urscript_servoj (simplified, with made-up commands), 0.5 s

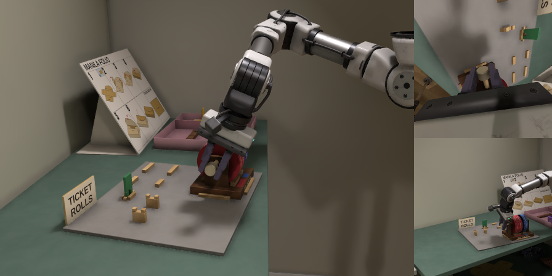R joints 25 107 -93 124 -100 83 8, 642 238 87, 39 -2 -92, 92 7 39, 26. Torso joints 577. Camera 332 1039 429, 35 -89 -30, -93 -36 -2
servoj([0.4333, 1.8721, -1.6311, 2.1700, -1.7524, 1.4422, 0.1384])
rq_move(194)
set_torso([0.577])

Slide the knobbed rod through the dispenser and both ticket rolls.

servoj([0.3718, 1.8666, -1.7583, 2.3624, -2.2176, 1.5965, 0.4465])
rq_move(210)
